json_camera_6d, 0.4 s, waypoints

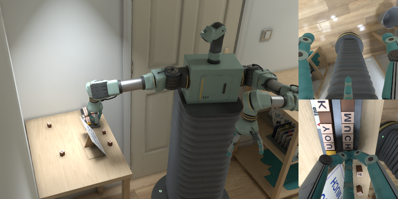R -325 129 2140, -5 82 56, 98 16 -15, 0, tips 0 -4 146, 5 5 146, -6 5 147. L 400 200 1525, -4 83 56, -80 31 -52, 142, tips 0 82 147, 71 -41 147, -71 -41 147. Base. Camera 1361, 4 -83 -56
{"right": {"position": [-0.325, 0.129, 2.140], "rotation": [0.209, -0.543, 0.813, 0.977, 0.157, -0.146], "gripper": 0.000, "thumb": [0.000, -0.004, 0.146], "index": [0.005, 0.005, 0.146], "middle": [-0.006, 0.005, 0.147]}, "left": {"position": [0.400, 0.200, 1.525], "rotation": [0.602, 0.470, -0.646, -0.798, 0.313, -0.516], "gripper": 0.142, "thumb": [0.000, 0.082, 0.147], "index": [0.071, -0.041, 0.147], "middle": [-0.071, -0.041, 0.147]}, "base": [0.000, 0.000, 0.000]}

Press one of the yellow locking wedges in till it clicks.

{"right": {"position": [-0.325, 0.126, 2.139], "rotation": [0.209, -0.544, 0.813, 0.977, 0.156, -0.147], "gripper": 0.000, "thumb": [0.000, -0.003, 0.143], "index": [0.000, 0.000, 0.142], "middle": [0.000, 0.000, 0.141]}, "left": {"position": [0.398, 0.199, 1.524], "rotation": [0.602, 0.469, -0.646, -0.797, 0.314, -0.515], "gripper": 0.142, "thumb": [0.000, 0.082, 0.147], "index": [0.071, -0.041, 0.147], "middle": [-0.071, -0.041, 0.147]}, "base": [0.000, 0.000, 0.000]}
